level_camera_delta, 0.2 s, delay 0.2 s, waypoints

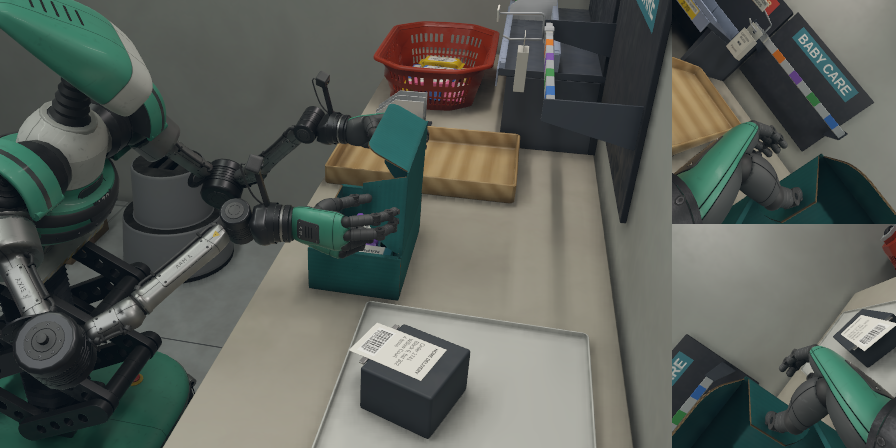R 66 553 1014, 86 0 51, 51 -3 -86, 60, tips 15 8 124, 24 83 125, 6 83 125, -10 40 66, -21 39 60. L 136 552 1295, 52 -1 -85, -85 2 -52, 60, tips 14 -8 124, 21 -83 125, 4 -83 125, -12 -84 122, -27 -86 110. Base. Camera 1521, 0 50 87, 100 0 0

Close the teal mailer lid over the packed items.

R511498510499462500499t501501499i500501500r500500500l500499499 L506498487500537500501t501500500i500499500m500500500r500500500l500500500 B501500500
